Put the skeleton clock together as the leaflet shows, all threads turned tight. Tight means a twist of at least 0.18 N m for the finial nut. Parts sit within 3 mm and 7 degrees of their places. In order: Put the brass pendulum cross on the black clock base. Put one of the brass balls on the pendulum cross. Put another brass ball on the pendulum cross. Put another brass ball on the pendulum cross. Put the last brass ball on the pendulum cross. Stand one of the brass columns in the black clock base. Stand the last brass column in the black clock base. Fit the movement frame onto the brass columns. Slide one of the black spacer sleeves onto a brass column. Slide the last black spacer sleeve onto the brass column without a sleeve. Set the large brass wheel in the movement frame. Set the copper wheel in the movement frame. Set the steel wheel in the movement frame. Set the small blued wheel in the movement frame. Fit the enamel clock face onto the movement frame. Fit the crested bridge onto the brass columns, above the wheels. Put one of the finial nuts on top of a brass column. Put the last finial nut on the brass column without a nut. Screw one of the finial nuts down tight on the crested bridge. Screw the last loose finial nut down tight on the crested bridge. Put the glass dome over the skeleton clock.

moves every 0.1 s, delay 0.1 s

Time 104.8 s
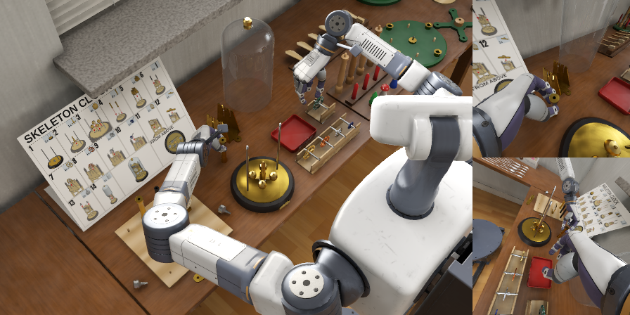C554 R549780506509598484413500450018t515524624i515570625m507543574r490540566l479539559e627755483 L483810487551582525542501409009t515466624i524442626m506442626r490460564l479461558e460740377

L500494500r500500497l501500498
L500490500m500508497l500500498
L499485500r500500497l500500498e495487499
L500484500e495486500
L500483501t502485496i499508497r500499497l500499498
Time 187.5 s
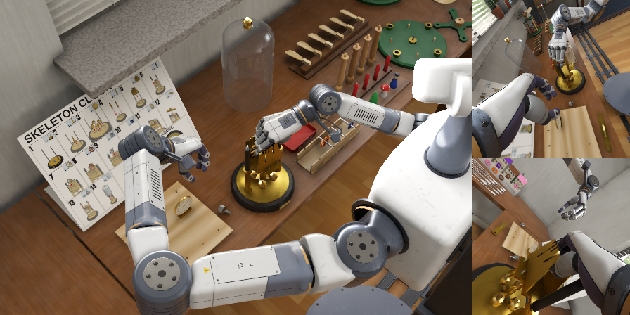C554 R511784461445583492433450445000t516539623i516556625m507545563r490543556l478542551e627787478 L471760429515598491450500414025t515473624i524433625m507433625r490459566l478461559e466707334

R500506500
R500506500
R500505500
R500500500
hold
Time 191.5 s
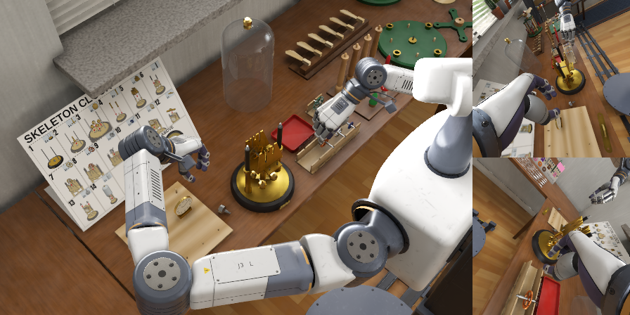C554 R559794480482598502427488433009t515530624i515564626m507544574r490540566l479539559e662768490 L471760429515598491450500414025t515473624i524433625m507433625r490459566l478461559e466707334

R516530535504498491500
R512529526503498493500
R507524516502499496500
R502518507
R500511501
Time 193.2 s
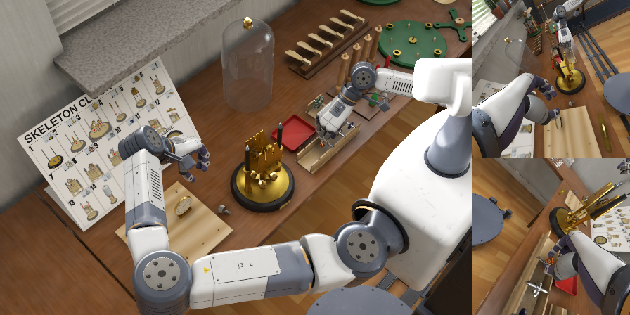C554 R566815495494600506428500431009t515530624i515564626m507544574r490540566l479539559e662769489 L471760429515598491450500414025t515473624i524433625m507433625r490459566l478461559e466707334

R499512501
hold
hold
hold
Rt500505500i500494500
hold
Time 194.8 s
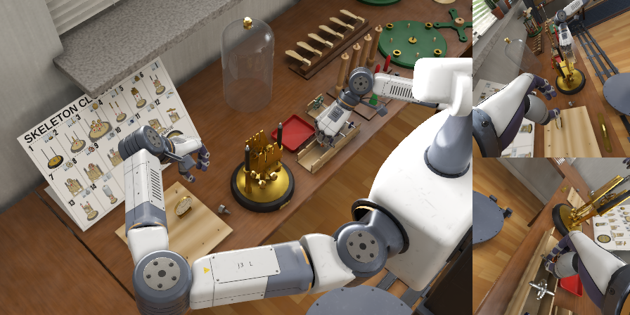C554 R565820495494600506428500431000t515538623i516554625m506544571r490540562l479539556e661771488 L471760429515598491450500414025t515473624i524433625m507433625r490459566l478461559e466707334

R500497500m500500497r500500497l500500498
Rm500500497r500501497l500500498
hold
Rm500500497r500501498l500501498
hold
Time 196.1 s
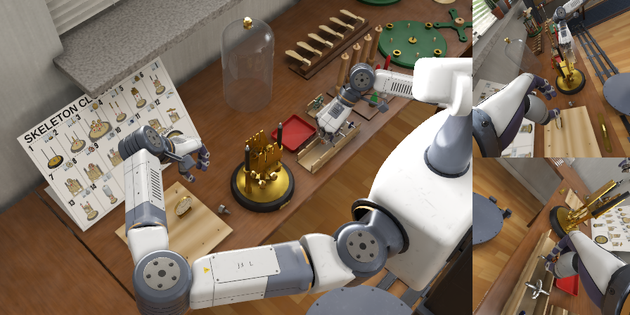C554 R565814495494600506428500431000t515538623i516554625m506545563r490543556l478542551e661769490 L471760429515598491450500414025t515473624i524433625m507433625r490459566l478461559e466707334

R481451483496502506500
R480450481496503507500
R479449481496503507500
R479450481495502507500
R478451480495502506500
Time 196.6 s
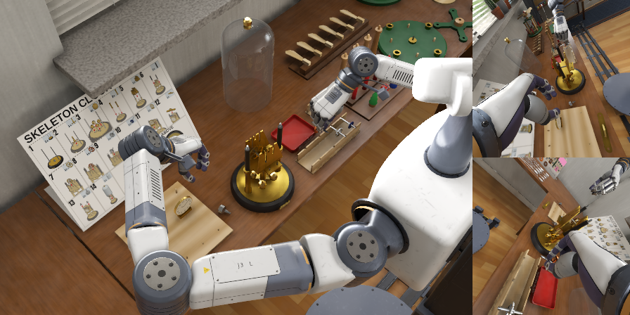C554 R556790487484599501426489434000t515538623i516554625m506545563r490543556l478542551e656768493 L471760429515598491450500414025t515473624i524433625m507433625r490459566l478461559e466707334

R476453478496502506500
R472457475496503507500
R468463472496503507500
R464471468495503507500
R460479466496502507500
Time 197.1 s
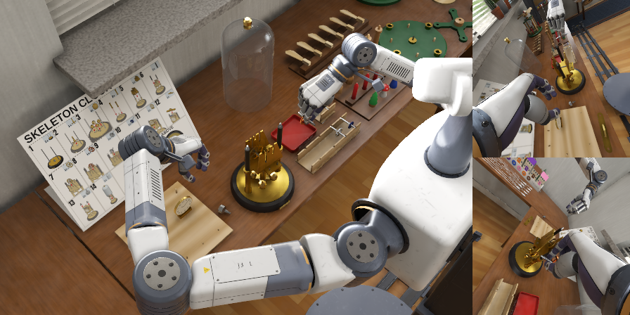C554 R543768476474596495425477438000t515538623i516554625m506545563r490543556l478542551e642768497 L471760429515598491450500414025t515473624i524433625m507433625r490459566l478461559e466707334

R457490468496502507500
R456499474497502506500e458514487
R460511486
R469518497
R481519503
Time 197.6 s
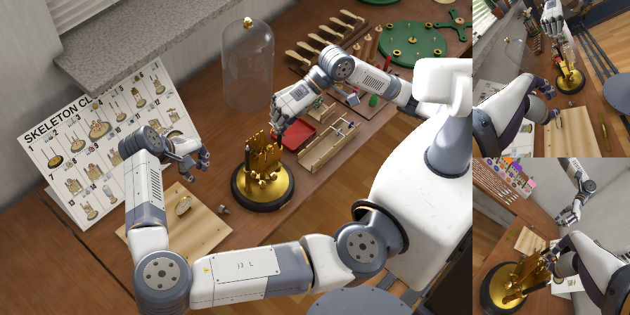C554 R522764462465593491426466442000t515538623i516554625m506545563r490543556l478542551e621774494 L471760429515598491450500414025t515473624i524433625m507433625r490459566l478461559e466707334

R492516503
R498510501
R500506500
hold
hold
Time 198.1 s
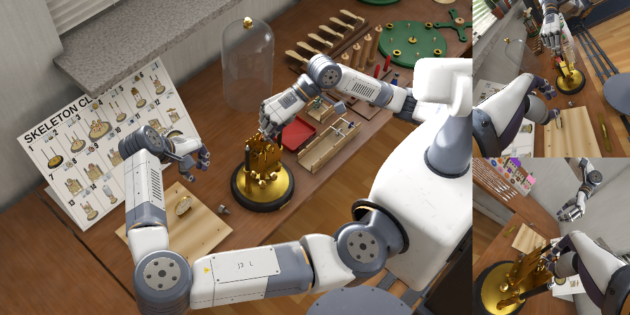C554 R517771463464593491426466442000t515538623i516554625m506545563r490543556l478542551e619776491 L471760429515598491450500414025t515473624i524433625m507433625r490459566l478461559e466707334

hold
R500500500
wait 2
R500501500
R500502501
R500503501
R500503501500500501500
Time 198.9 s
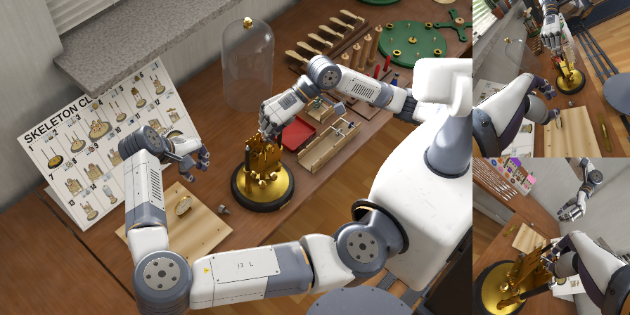C554 R517772463464593491426466442000t515538623i516554625m506545563r490543556l478542551e620776491 L471760429515598491450500414025t515473624i524433625m507433625r490459566l478461559e466707334

R500503501
R500504501
R500505500
R500506500
R500506500
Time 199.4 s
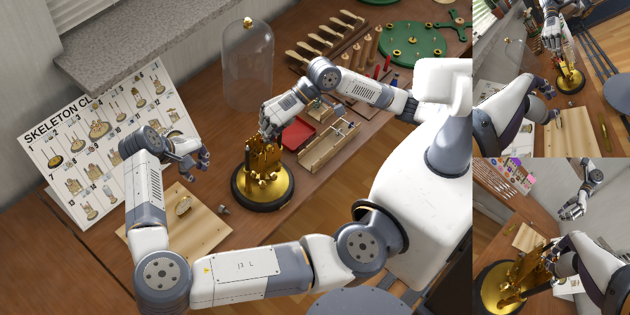C554 R517773463463593491426465442000t515538623i516554625m506545563r490543556l478542551e621777491 L471760429515598491450500414025t515473624i524433625m507433625r490459566l478461559e466707334

R501506500
R501506500
R500506500
R499506500
R500506500
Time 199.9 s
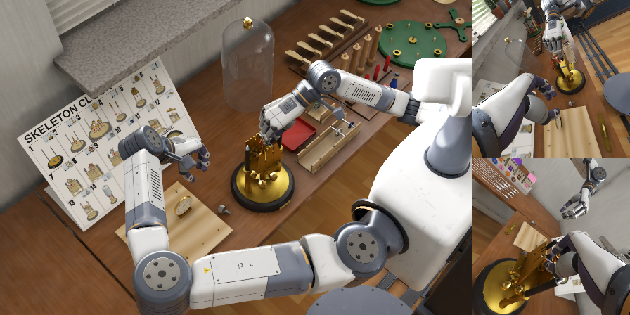C554 R517776463463593491426465442000t515538623i516554625m506545563r490543556l478542551e622778490 L471760429515598491450500414025t515473624i524433625m507433625r490459566l478461559e466707334

R500506500
R500506500
R500505500
R500505500
R500505500
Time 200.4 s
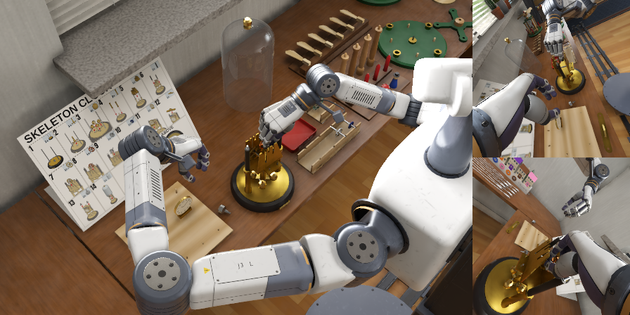C554 R517779463463593491426465442000t515538623i516554625m506545563r490543556l478542551e623779489 L471760429515598491450500414025t515473624i524433625m507433625r490459566l478461559e466707334

R500506500
R500506500
R500506500
R500505500
hold
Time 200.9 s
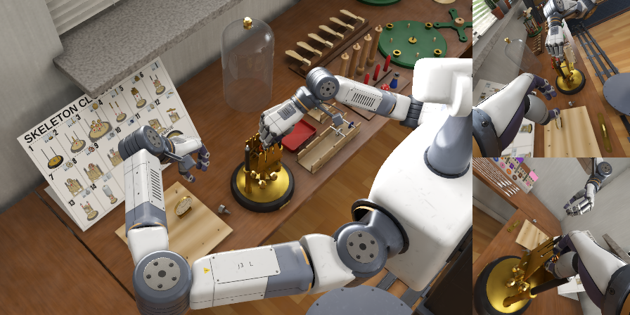C554 R517782463463593491426465442000t515538623i516554625m506545563r490543556l478542551e624780488 L471760429515598491450500414025t515473624i524433625m507433625r490459566l478461559e466707334

hold
hold
Rt501504499i501496499
Rt501500500i500499500
Rt500498500i500502500
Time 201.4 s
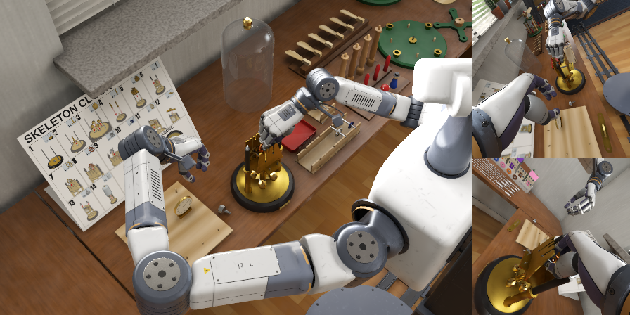C554 R517783463463593491426465442000t515538623i516554625m506545563r490543556l478542551e624780488 L471760429515598491450500414025t515473624i524433625m507433625r490459566l478461559e466707334

Rt500497500i500502500
hold
Rt500499500
R500499500i499503500m500500502r500499502l500499501
R501497500t500499501m500499507r500498506l501498505
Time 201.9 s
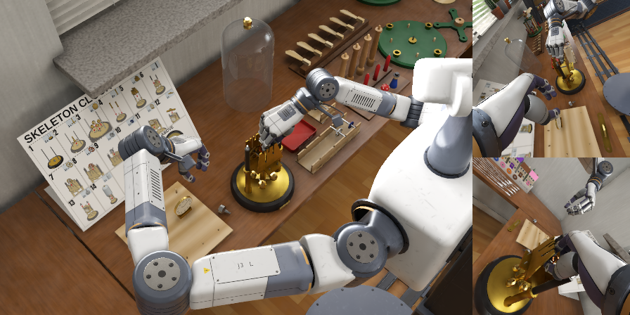C554 R517783463463593491426465442001t515535624i516557625m506545563r490543556l478542551e624780488 L471760429515598491450500414025t515473624i524433625m507433625r490459566l478461559e466707334

R501494500i499503500m500499505r500499504l500499504
R502492501i500502500m500499507r500498506l501498504
R502491501t500499500m500499505r500499505l501498503
R502489501m500500505r500498503l501499503
R502487500r500500502
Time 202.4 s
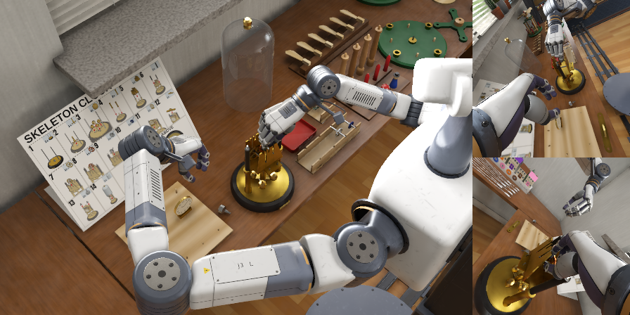C554 R517780464463593491426465442003t515534624i516560625m507543571r490540563l479539556e624779489 L471760429515598491450500414025t515473624i524433625m507433625r490459566l478461559e466707334

R502486501l500500501
R504484500t500497500i499503500r500500501l500500501
R507480500r500500501l500500501
R515481500500500499500
R526486500500499498500
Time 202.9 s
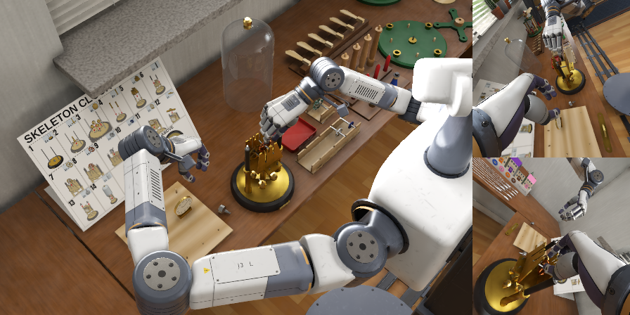C554 R519773464463593491426465442007t515531624i515562625m507544574r490540566l479539559e623776491 L471760429515598491450500414025t515473624i524433625m507433625r490459566l478461559e466707334

R536497506500499497500
R541511516501498494500e538495504
R541521527501497492500e541493503
R538526531501497491500e538491503
R536529534501497490500e536489503
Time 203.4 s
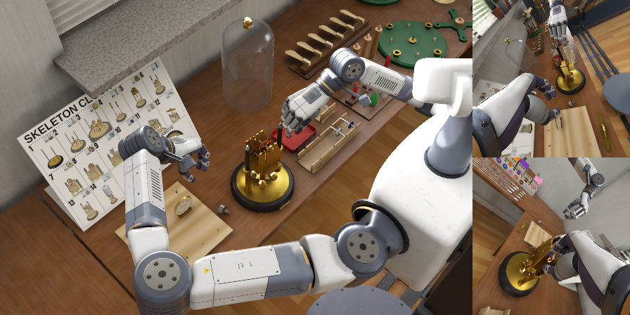C554 R536773469470595491426471440009t515530624i515563625m507544574r490540566l478539559e637773494 L471760429515598492450500414025t515473624i524433625m507433625r490459566l478461559e466707334

R536529533501497490500
R536529533501497490500
R536529533501497490500
R536529534501497490500
R536529534501497490500
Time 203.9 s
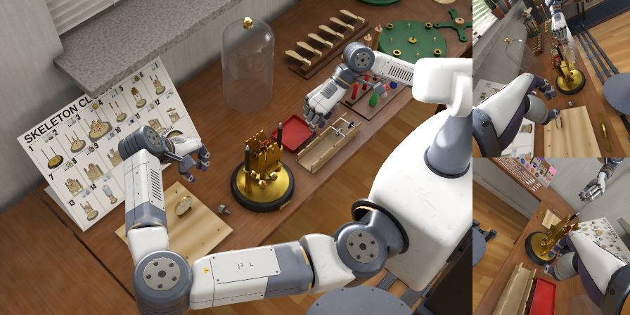C554 R554787485486599492425484436009t515530624i515563625m507544574r490540566l478539559e653768495 L471760429515598492450500414025t515473624i524433625m507433625r490459566l478461559e466707334

R535528533502497490500
R535528532502497490500
R530527527501497492500
R523526521501498494500
R515524513501499496500
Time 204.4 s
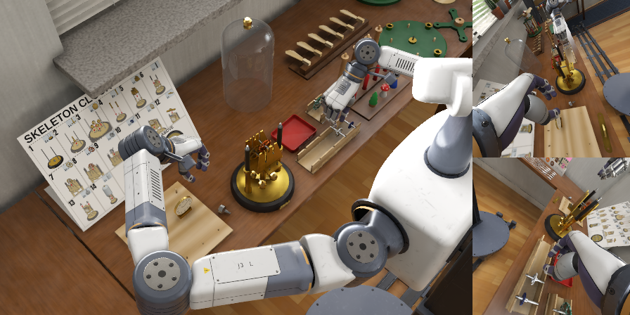C554 R572801501502600493427497432009t515530624i515563625m507544574r490540566l478539559e662762495 L471760429515598491450500414025t515473624i524433625m507433625r490459566l478461559e466707334

R508519506
R502514501500500499500
R500508500
R499504500
hold
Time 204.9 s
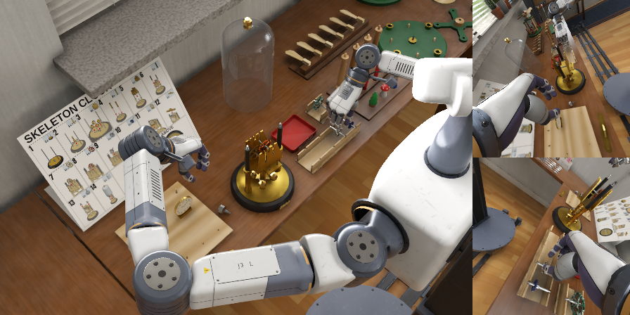C554 R576810504506600493428500431009t515530624i515563625m507544574r490540566l478539559e662763494 L471760429515598491450500414025t515473624i524433625m507433625r490459566l478461559e466707334

hold
R500500500
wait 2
R501509501500499500500
R502517502
R502520501
R501518500
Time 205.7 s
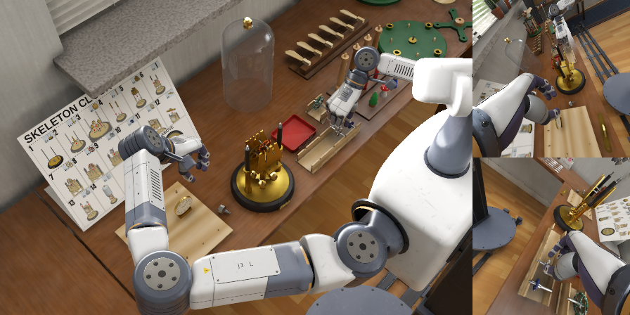C554 R577813504506600494428500431009t515530624i515563625m507544574r490540566l478539559e662764493 L471760429515598491450500414025t515473624i524433625m507433625r490459566l478461559e466707334

R501515500
R501512500
hold
R500502499
hold
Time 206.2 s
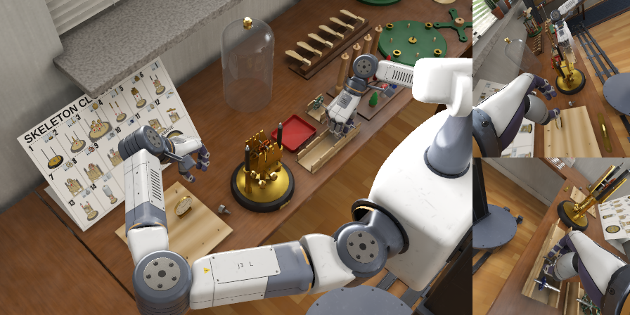C554 R577820504506600494428500431009t515530624i515563625m507544574r490540566l478539559e662766492 L471760429515598491450500414025t515473624i524433625m507433625r490459566l478461559e466707334

R500500500t500505500i500496500
hold
Rt500505500i500496500
Ri500497500
Rt501504499i501496499m500499499r500500499
Rt500502500i500498500m500499500r500499500
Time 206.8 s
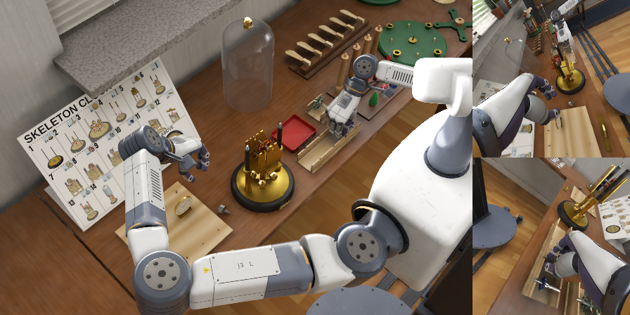C554 R577820504506600494428500431001t515535624i516559625m507544574r490540566l478539559e662766492 L471760429515598491450500414025t515473624i524433625m507433625r490459566l478461559e466707334

Rt500503499i500497499r500500499
Rt500506498i501493498m500500497r500500497l501501498
Rt500507498m500500497
Ri501493498m500500497r500500497l501501497
Rt501506498m500500497r500500497
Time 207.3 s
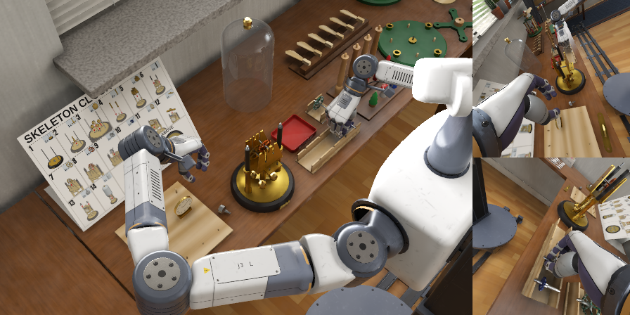C554 R577820504506600494428500431000t515539624i516556625m507543572r490540563l479539557e662766492 L471760429515598491450500414025t515473624i524433625m507433625r490459566l478461559e466707334

R500498500m500500497l500500498
R500497500t501507498i501493498m500500497r500500497l500500498
R500497500m500500497l500500498
R500498500m500500497r500501497l500501498
hold
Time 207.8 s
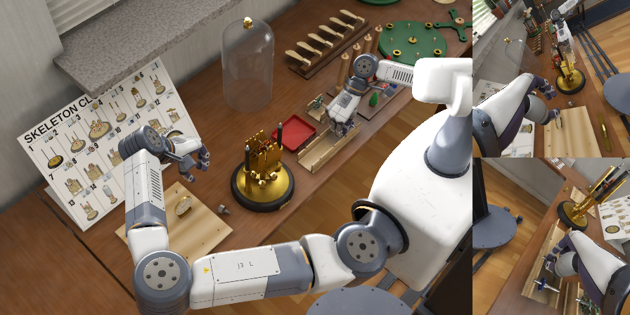C554 R577819504506600494428500431000t515539624i516555625m507544567r490540559l479540554e662766492 L471760429515598491450500414025t515473624i524433625m507433625r490459566l478461559e466707334

Rm500500497r500501498l500501498
hold
hold
Rm500501499r499501499l500501499
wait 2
R498486498
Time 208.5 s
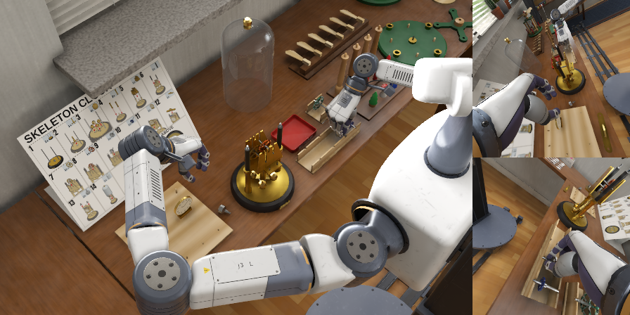C554 R577819504506600494428500431000t515539624i516555625m507544563r490542556l478542551e662766492 L471760429515598491450500414025t515473624i524433625m507433625r490459566l478461559e466707334

R495472495
R487462488
R479461479
R473458474501501500500
R472456475
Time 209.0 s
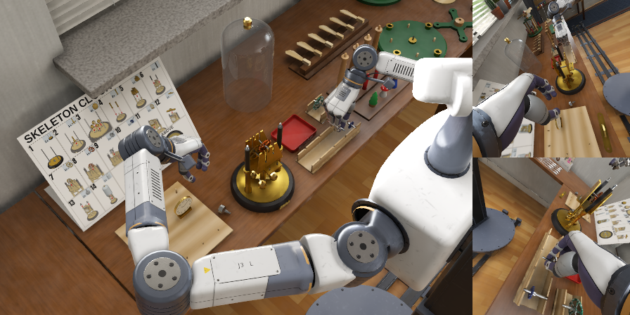C554 R572806500506600494428500431000t515539624i516555625m507545563r490542556l478542551e660764494 L471760429515598491450500414025t515473624i524433625m507433625r490459566l478461559e466707334

R471454476501502501500
R472453476501502502500
R472454476
R472454476501502501500
R470457474501502501500
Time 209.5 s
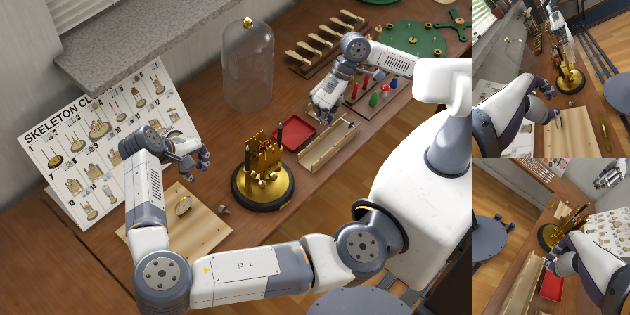C554 R559784488504600496426501432000t515539624i516555625m507545563r490542556l478542551e648763500 L471760429515598491450500414025t515473624i524433625m507433625r490459566l478461559e466707334

R467460472501502502500
R464466469501502502500
R461474467501502501500
R458482464501502501500
R455490463501502502500
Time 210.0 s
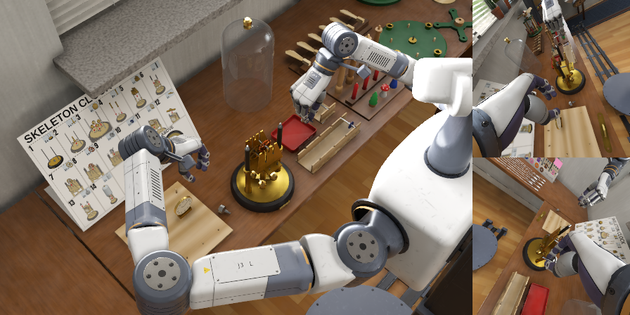C554 R542766474502600498424501435000t515539624i516555625m507545563r490542556l478542551e625761503 L471760429515598491450500414025t515473624i524433625m507433625r490459566l478461559e466707334

R454496464501502502500
R455502468
R460509480501501501500
R468515493
R480517500
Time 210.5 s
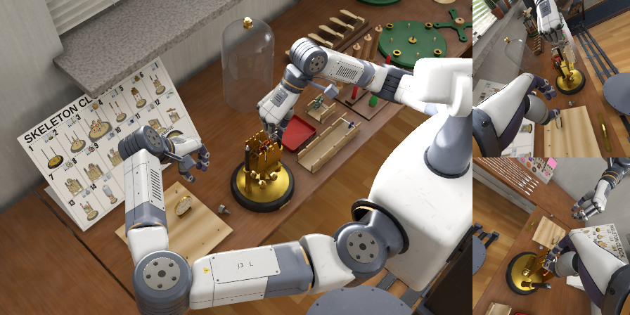C554 R520764459501600500422501437000t515539624i516555625m507545563r490542556l478542551e601760498 L471760429515598491450500414025t515473624i524433625m507433625r490459566l478461559e466707334

R491515502
R498511501
R500506501
R500502500
R500501500
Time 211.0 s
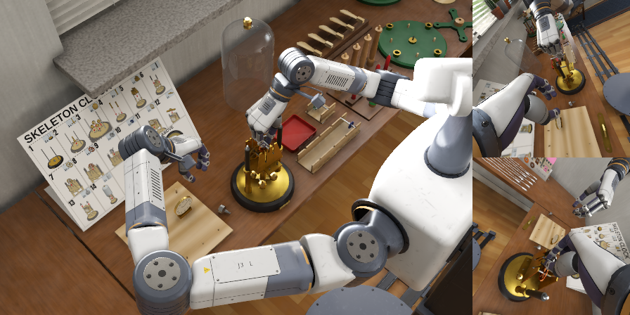C554 R515771459500600500422500437000t515539624i516555625m507545563r490542556l478542551e599762496 L471760429515598491450500414025t515473624i524433625m507433625r490459566l478461559e466707334

hold
hold
hold
R500500500
R500502501
R500503501
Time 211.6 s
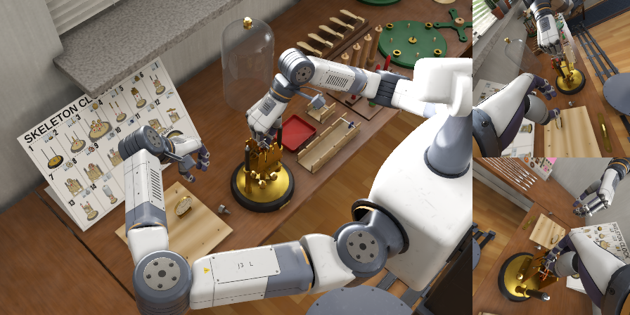C554 R515771459500600500422500437000t515539624i516555625m507545563r490542556l478542551e599763496 L471760429515598491450500414025t515473624i524433625m507433625r490459566l478461559e466707334

R500503502499501500500
R500503501
R500504501
R500505500
R500506500
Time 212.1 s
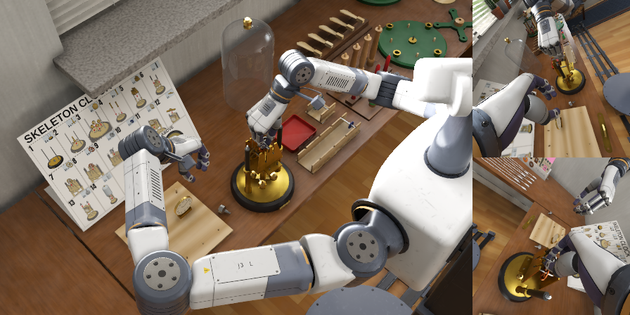C554 R515773459500600499422500438000t515539624i516555625m507545563r490542556l478542551e600763496 L471760429515598491450500414025t515473624i524433625m507433625r490459566l478461559e466707334

R501506500
R501506500
R500505500
R500505499
R500505500
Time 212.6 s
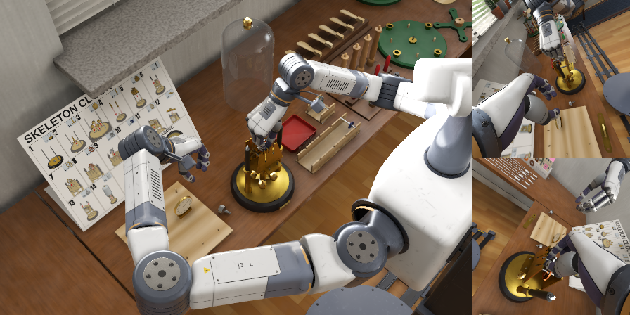C554 R515776459500600499422500438000t515539624i516555625m507545563r490542556l478542551e601765496 L471760429515598491450500414025t515473624i524433625m507433625r490459566l478461559e466707334

R500505500
R500504500
hold
R500501500
hold
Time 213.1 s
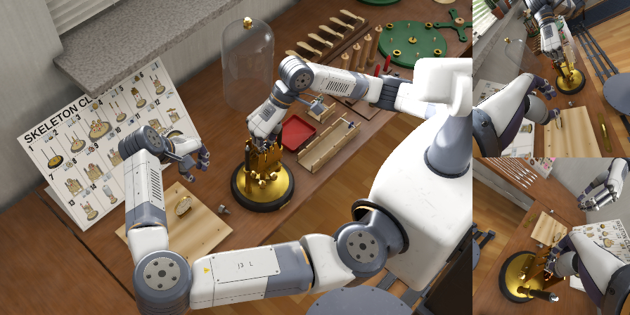C554 R515777459500600499422500438000t515539624i516555625m507545563r490542556l478542551e602766495 L471760429515598491450500414025t515473624i524433625m507433625r490459566l478461559e466707334

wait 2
Rt501505499i501495498r500501500
Rt500502499i500498499
Rt500499500i500501500r500499500
Rt500497500i500503500r500499500
Rt500497500i500503500
hold
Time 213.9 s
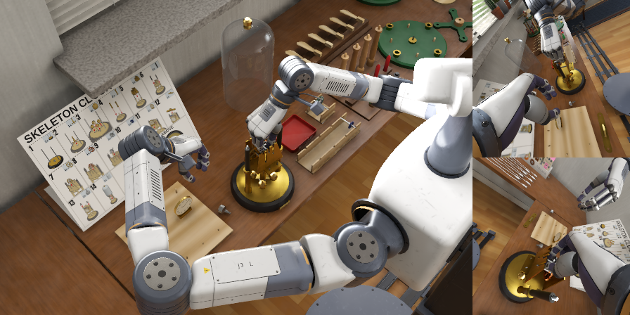C554 R515777459500600499422500438000t515537624i516557625m507545563r490542556l478542551e602766495 L471760429515598491450500414025t515473624i524433625m507433625r490459566l478461559e466707334

Rt500498500i499502500m500499503r500499502l500499501
Rt500498500m500499507r500499506l501498505
Ri500501500m499500505r500499505l500499504
R500498500i500501500m499500503l501498504
R500496500m500500502r500500502l501498503
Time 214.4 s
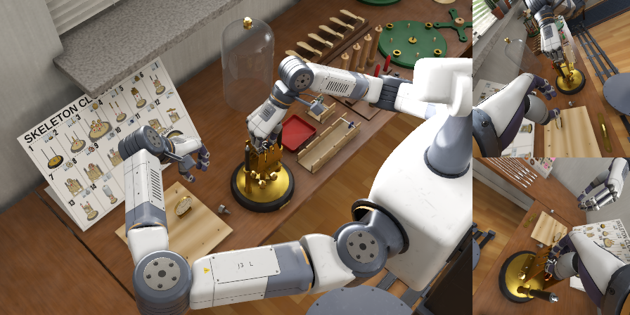C554 R515778459500600499422500438003t515534624i516560625m507544568r490540561l478540555e602766495 L471760429515598491450500414025t515473624i524433625m507433625r490459566l478461559e466707334

R500493500t500499500m500500502r500500502l501499504
R500491500m500500502r500500502
R500489500m500500502r500500502
R500488500m500500502r500500502
R500487500m500500502r500500502
